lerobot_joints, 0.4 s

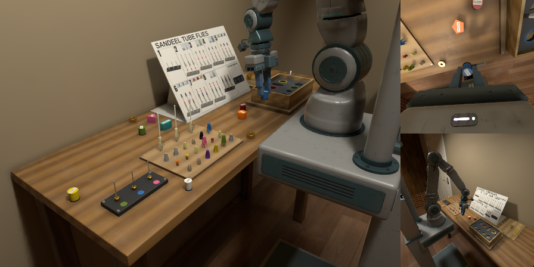R joints 5 10 -15 142 2 40 -8, 304 -87 121, -19 5 -98, -23 -97 0, 23. Torso joints 561. Base. Camera -131 835 480, 54 -71 -46, -80 -60 -3
{"j1.pos": 5.2, "j2.pos": 10.3, "j3.pos": -14.5, "j4.pos": 141.5, "j5.pos": 2.4, "j6.pos": 39.8, "j7.pos": -8.1, "grip.pos": 21, "t1.pos": 561.5, "forward.pos": 0.0, "left.pos": 0.0, "turn_left.pos": 0.0}

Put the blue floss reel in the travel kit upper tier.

{"j1.pos": 15.6, "j2.pos": 14.1, "j3.pos": -20.8, "j4.pos": 132.7, "j5.pos": 3.3, "j6.pos": 45.5, "j7.pos": -15.7, "grip.pos": 0, "t1.pos": 561.5, "forward.pos": 0.0, "left.pos": 0.0, "turn_left.pos": 0.0}
